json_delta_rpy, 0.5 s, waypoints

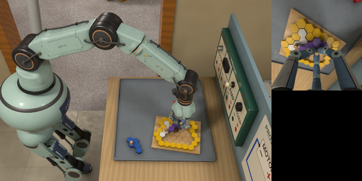R 610 -124 879, 1 1 -100, 100 -9 1, 7, tips 0 -12 146, 10 6 146, -10 5 146. Base. Camera 484 -912 1898, -6 69 -72, 100 8 -1

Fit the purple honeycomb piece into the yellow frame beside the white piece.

{"arm": {"position": {"x": 0.4, "y": -1.2, "z": -11.4}, "rotation": {"roll": -1.2, "pitch": -0.1, "yaw": 1.7}, "grip": 0.00, "thumb": {"thumb_x": 0.0, "thumb_y": 7.4, "thumb_z": -4.1}, "index": {"index_x": -10.2, "index_y": -5.9, "index_z": -6.1}, "middle": {"middle_x": 10.2, "middle_y": -5.9, "middle_z": -6.1}}}
